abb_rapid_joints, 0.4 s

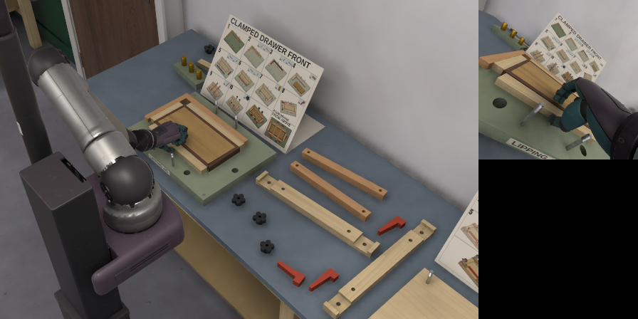R joints -87 70 -26 111 70 -38 8, 412 324 57, 42 1 -91, 90 4 42, 31, tips 15 23 124, 23 69 125, 7 70 125, -10 40 66, -21 39 59. Torso joints 830. Base. Camera -388 -896 1440, 46 53 -71, 75 -66 0
MoveAbsJ [-87.0,70.0,-26.5,111.3,70.3,-38.2,7.8], vmax, fine, tool0;
g_MoveTo 31.3;
Set_thumb [14.8,23.5,124.5];
Set_index [23.3,69.4,125.0];
Set_middle [6.6,70.2,125.2];
Set_ring [-9.7,40.4,65.9];
Set_little [-21.4,38.8,59.3];
Set_torso [829.8];
Set_base [0.0,0.0,0.0];

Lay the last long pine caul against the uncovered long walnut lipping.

MoveAbsJ [-87.4,69.9,-26.1,111.6,70.9,-38.5,7.8], vmax, fine, tool0;
g_MoveTo 30.6;
Set_thumb [15.0,24.1,124.4];
Set_middle [6.6,70.5,125.1];
Set_ring [-9.8,40.5,65.3];
Set_little [-21.1,39.3,59.0];
Set_base [0.0,0.1,0.0];
